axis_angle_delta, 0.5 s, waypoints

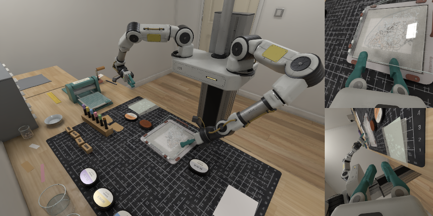R 285 -396 114, 13 92 -38, -5 -37 -93, 12. L 402 142 39, 34 -66 -67, -90 -3 -43, 50. Camera 887 446 618, -60 -57 -56, -69 72 0

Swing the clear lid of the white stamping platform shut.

right position: 0.0 0.0 0.0; rotation: -0.53 -0.85 -0.08 0.1
left position: -0.1 1.4 -0.1; rotation: -0.08 0.97 0.23 0.2; gripper: 5.0
